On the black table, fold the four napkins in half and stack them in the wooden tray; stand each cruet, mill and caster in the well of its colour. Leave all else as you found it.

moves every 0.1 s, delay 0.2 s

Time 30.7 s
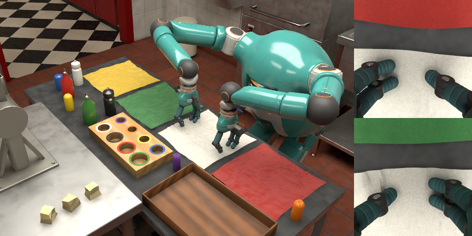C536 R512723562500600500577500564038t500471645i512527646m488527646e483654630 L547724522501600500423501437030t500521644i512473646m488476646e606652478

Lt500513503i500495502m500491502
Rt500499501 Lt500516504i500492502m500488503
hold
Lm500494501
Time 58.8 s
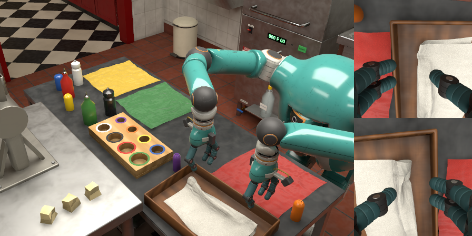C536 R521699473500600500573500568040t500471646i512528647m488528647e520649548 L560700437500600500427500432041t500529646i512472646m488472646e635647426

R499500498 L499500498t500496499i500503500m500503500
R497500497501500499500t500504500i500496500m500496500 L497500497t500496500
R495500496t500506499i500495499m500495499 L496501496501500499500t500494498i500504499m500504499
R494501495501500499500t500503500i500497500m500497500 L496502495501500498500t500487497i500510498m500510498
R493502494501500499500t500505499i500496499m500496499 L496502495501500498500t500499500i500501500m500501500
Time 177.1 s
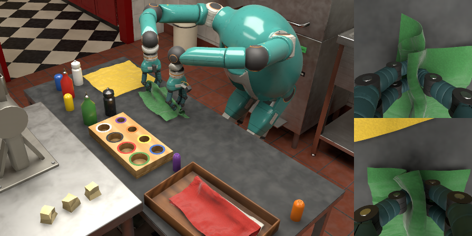C536 R472720620500600500589500545000t500494647i512505647m488505648e470660695 L501721584500600500422500437000t500511647i512495648m488496648e572652561

Lt500486493i500512494m500512494
Lt500483493i500513494m500513494
Li500513494
Lt500484493
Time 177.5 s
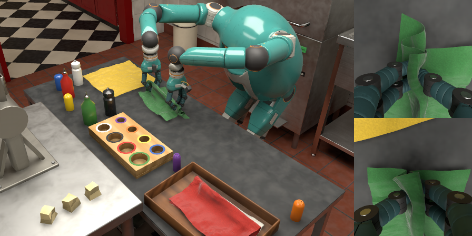C536 R472720620500600500589500545000t500494647i512505647m488506648e470660695 L501721584500600500422500437000t500510646i512496647m488497647e572652561

Rt500518491i500487494m500485493 Lt500483492i500514494
R500497500500499500500t500519490i500486493m500483492 L500497499t500482491i500515493m500515493
R499493500500498500500t500520490i500485493 L500493499m500515492
R498487500500497500500 L500487499t500481490i500515492
R498484500500497500500 L500483499
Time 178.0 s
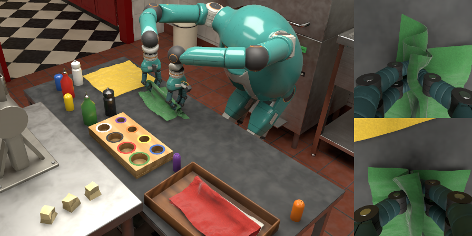C536 R472719620500600500589500546000t500494647i512505647m488505648e470660695 L501720584500600500422500437000t500510646i512497648m488498648e572652561

R498482500500496500500 L499481498
R497481500500496500500 L499481497
R497481500500496500500 L499481497
R497481499500496500500 L499481498
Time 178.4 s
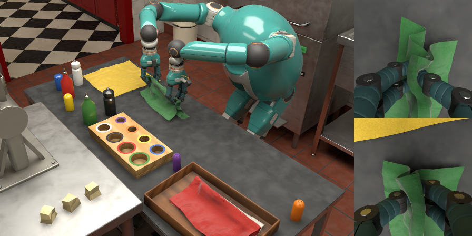C536 R471712620500600500586500551000t500494647i512505647m488506648e470657695 L500712583500600500422500437000t500509646i512497647m488498647e572650562

R498481499500497500500 L499481498
R498482499500498500500 L499481497
R497482499500498500500 L499481497
R497481499500498500500 L498481498
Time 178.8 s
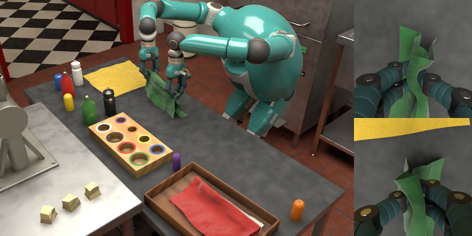C536 R470704620500600500584500555000t500494647i512505647m488506648e471654694 L500704582500600500422500437000t500509646i512497647m488498647e573646563

R497481499500498500500 L498481498
R497481499500498500500 L498482497
R497482499500498500500 L499481497
R496482499500498500500 L499481497
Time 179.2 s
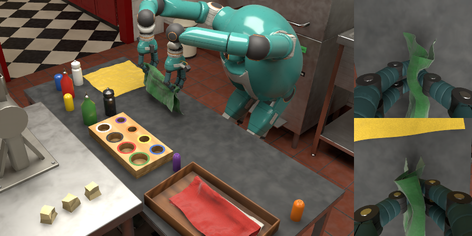C536 R469695619500600500582500558000t500495647i512505647m488506648e473650693 L499696581500600500422500437000t500509646i512497647m488498647e572643564

R496481498500498501500 L498481497
R496481499500498501500 L498481497
R497482499500498500500 L498481497
R497482498500498500500 L498482497
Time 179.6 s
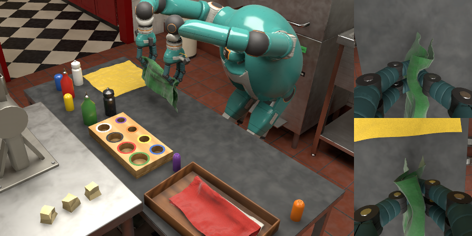C536 R468687618500600500580500560000t500495647i512505647m488506648e475646691 L498688580500600500422500437000t500509646i512497647m488498647e571640566

R497485498 L498485498
R497488499500499500500 L498489498
R498494500 L499493498
hold
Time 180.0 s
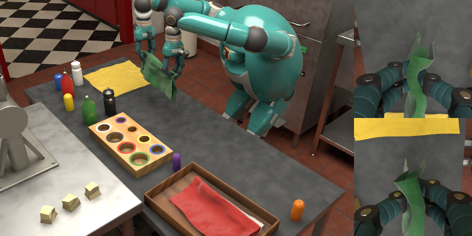C536 R467680618500600500578500562000t500495647i512505647m488506648e477643689 L497680580500600500422500437000t500509646i512497647m488498647e570638569

hold
hold
hold
hold
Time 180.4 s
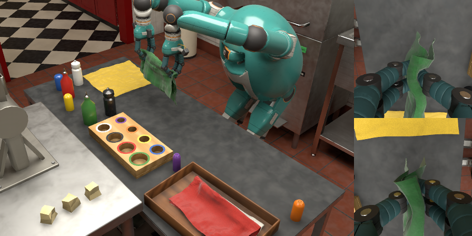C536 R466679617500600500578500563000t500495647i512505647m488506648e478642688 L497679579500600500422500437000t500509646i512497647m488498647e569637569

hold
hold
hold
hold
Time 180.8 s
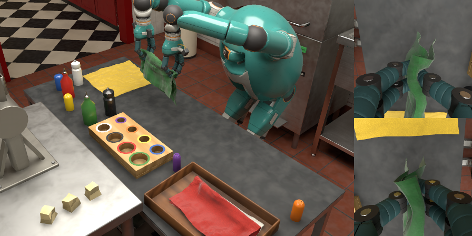C536 R466679617500600500578500563000t500495647i512505647m488506648e478642688 L497679579500600500422500437000t500509646i512497647m488498647e569637569

hold
B500501500
B501504500
B502506501
B503509501
B504512501
B505514501
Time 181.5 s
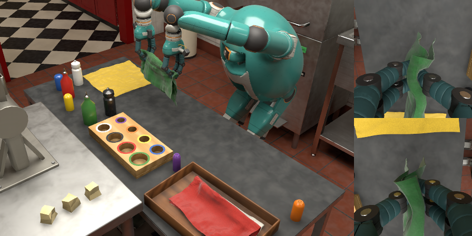C536 R467679616500600500578500563000t500495647i512505647m488506648e478642687 L498679577500600500422500437000t500509646i512497647m488498647e570637568

B505516502
B506519503
B507521503
B507523502
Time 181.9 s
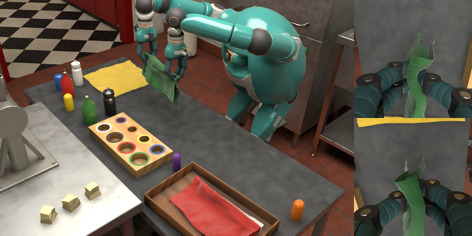C536 R469679609500600500577500563000t500495647i512505647m488506648e480642681 L500679571500600500423500437000t500509646i512497647m488498647e572637562

B508525502
B509527503
B509529504
B509531504
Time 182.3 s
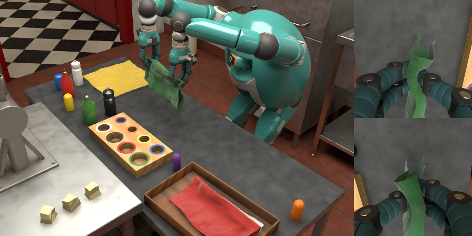C536 R473679598500600500577500564000t500495647i512505647m488506648e483642670 L504679560500600500423500436000t500509646i512497647m488498647e577637552

B510533503
B511534503
B511535504
B512536505
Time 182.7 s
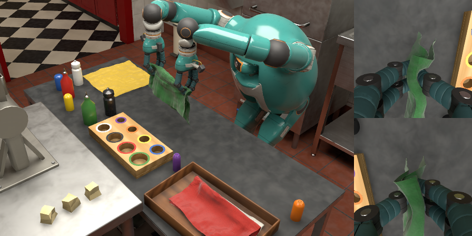C536 R479679583500600500576500565000t500495647i512505647m488506648e488642656 L510679545500600500424500435000t500509646i512497647m488498647e582637539

B512538504
B512539504
B512539504
B513540505
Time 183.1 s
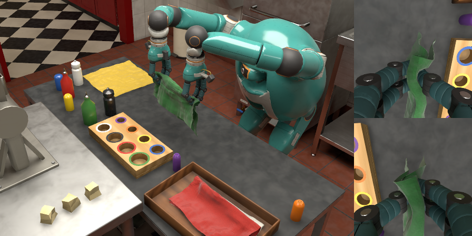C536 R485679565500600500575500566000t500495647i512505647m488506648e493642639 L517679528500600500424500434000t500509646i512497647m488498647e589637523

B513540505
B513541505
B513540504
B513540504
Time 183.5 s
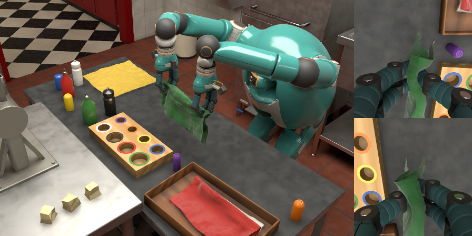C536 R493679546500600500574500567000t500495647i512505647m488506648e500642620 L525679510500600500425500433000t500509646i512497647m488498647e597637506

B512540504
B512540505
B512539505
B513539504
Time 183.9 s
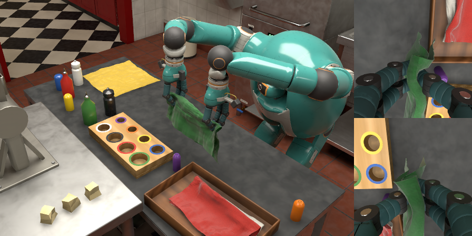C536 R500679528500600500574500568000t500495647i512505647m488506648e506642602 L533679492500600500426500432000t500509646i512497647m488498647e605637488

B512537504
B512536504
B511535504
B510534504
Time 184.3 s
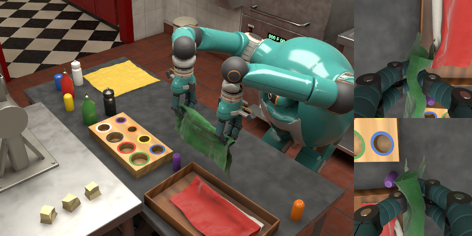C536 R508679510500600500573500569000t500495647i512505647m488506648e513642584 L541679474500600500427500431000t500509646i512497647m488498647e614637472

B510532504
B510530503
B509529503
B508527503
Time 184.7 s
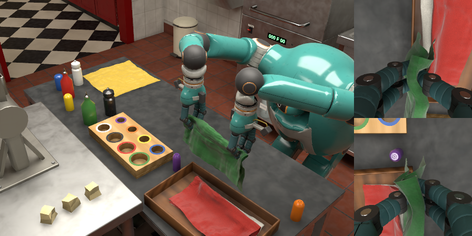C536 R515679494500600500572500570000t500495647i512505647m488506648e519642568 L549679459500600500428500431000t500509646i512497647m488498647e621637457

B508525503
B508523502
B507521502
B506518502
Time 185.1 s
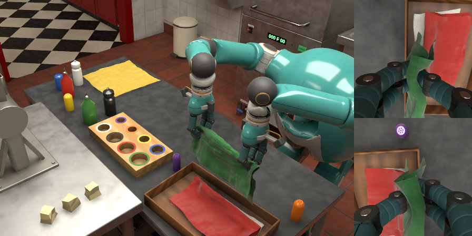C536 R521679483500600500571500570000t500495647i512505647m488506648e524642556 L555679447500600500429500430000t500509646i512497647m488498647e627637446

B505516502
B504513502
B503511501
B502508501
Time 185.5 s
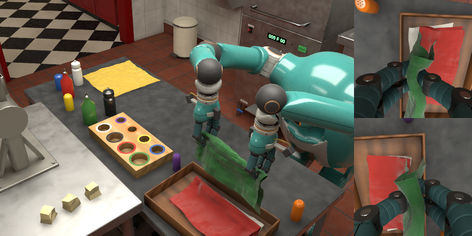C536 R524679474500600500571500570000t500495647i512505647m488506648e527642547 L558679440500600500429500430000t500509646i512497647m488498647e631637438

R499500501 B502506501
hold
hold
hold
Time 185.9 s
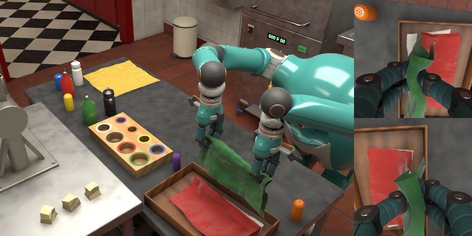C536 R526679471500600500571500571000t500495647i512505647m488506648e529642543 L560679436500600500429500429000t500509646i512497647m488498647e633637434

hold
hold
hold
R500500500 L500500500
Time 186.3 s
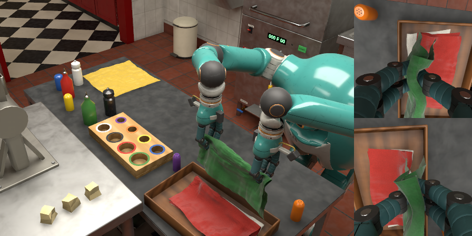C536 R526679471500600500571500571000t500495647i512505647m488506648e529642543 L560679436500600500429500429000t500509646i512497647m488498647e633637434

hold
hold
hold
hold
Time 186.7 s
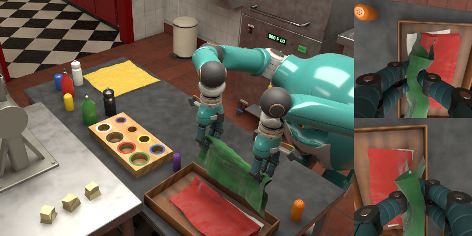C536 R526679471500600500571500571000t500495647i512505647m488506648e529642543 L560679436500600500429500429000t500509646i512497647m488498647e633637434

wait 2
R499500500 L500500499
R497500498 L497500497
R494500495499500501500 L494501495499500501500
R490501492498500502500 L491501492
R487501490498500503500 L489501490498500502500
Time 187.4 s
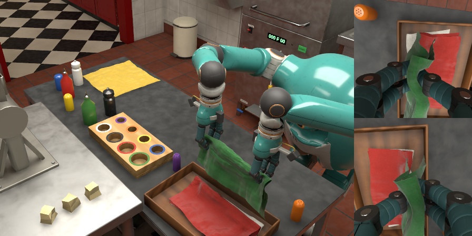C536 R525679471500600500571500571000t500495647i512505647m488506648e530642542 L559679436500600500429500429000t500509646i512497647m488498647e633637434

R486501490498500503500 L487502489498500502500
R486501490498500502500 L487502489498500502500
R486502490498500502500 L488502489498500502500
R487502489497500503500 L488503490498500502500
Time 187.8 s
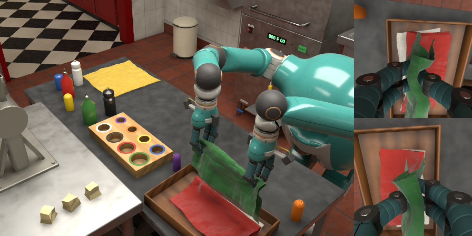C536 R521680467497600497571504571000t500495647i512505647m488506648e531643539 L555679432498600498429497429000t500509646i512497647m488498647e629638436

R487502489497501503500 L488503490498500502500
R487503490498501503500 L489504490497500502500
R487503490498500503500 L489504490497500502500
R488503490498500503500 L489504491498500502500
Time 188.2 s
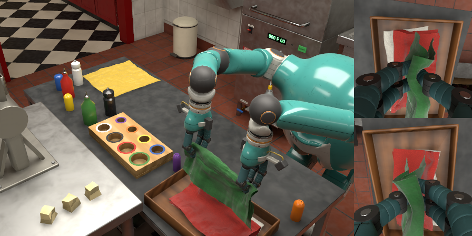C536 R515680462494600494571509570000t500495647i512505647m488506648e534643536 L549680428495600495429493430000t500509646i512497647m488498647e625639438

R488503491497500503500 L490504491498500502500
R488504491497500503500 L490504491498500502500
R488504492498500502500 L490504492498500502500
R489505491498500502500 L490505492498500503500
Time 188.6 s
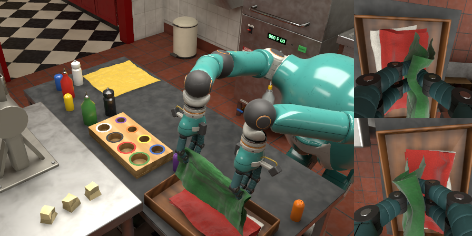C536 R510682458490599491571514570000t500495647i512505647m488506648e537644532 L545682424492599492429489430000t500509646i512497647m488498647e622641440

R488505491497500503500 L490507491497500503500
R488507490497500504500 L489509491497500503500
R487508490497501503500 L489511492497500503500
R488509490497500503500 L491513492497500503500
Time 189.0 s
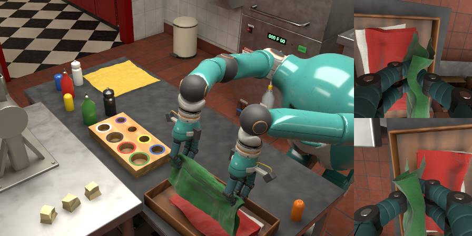C536 R505684454487598487570518569000t500495647i512505647m488506648e540646528 L541684420489599489430484431000t500509646i512497647m488498647e619642442

R489510491497500503500 L493513493497500503500
R490512492497500503500 L495513495497500503500
R492513494497500503500 L498514498
R495513496497500503500 L501514501
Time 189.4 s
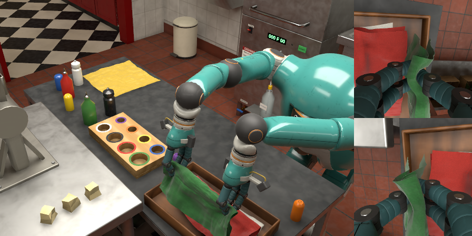C536 R500688449483597483569524568000t500495647i512505647m488506648e543649524 L536689417485598485430478432000t500509646i512497647m488498647e617645442

R497514499 L503514502
R498516500499500501500 L505514503501500499500
R499517500499500501500 L506515504
R500517500 L506515505
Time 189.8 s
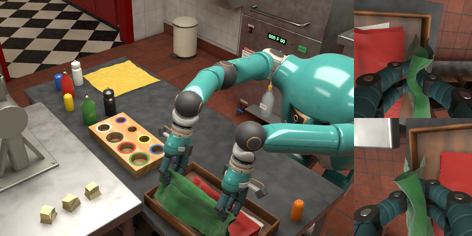C536 R498694447479596480568529567000t500495647i512505647m488506648e539652527 L536695417483597483430476432000t500509646i512497647m488498647e620647439

R500516502 L506514505501499499500
R502515504 L506513504
R503513505501501499500 L505511503501500499500
R502509504 L504508502
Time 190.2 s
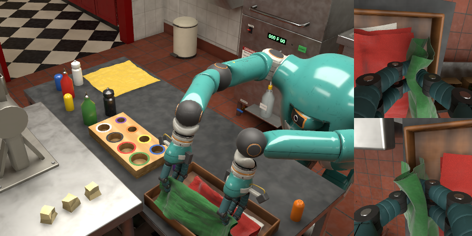C536 R498700447478595479568531567000t500495647i512505647m488506648e535655530 L538701419484598485430478432000t500509646i512497647m488498647e622650436

R502504502 L503504501
hold
hold
R499500502
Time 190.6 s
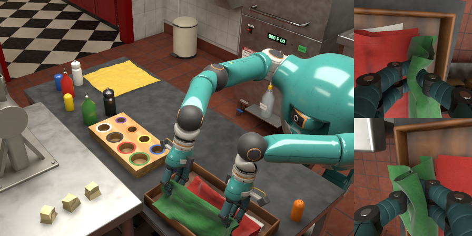C536 R499704448479596480568530567000t500495647i512505647m488506648e533657531 L540705420485598485430479432000t500509646i512497647m488498647e623651435

hold
hold
R500501502501500499500 L501501499
R502501504 L500503499
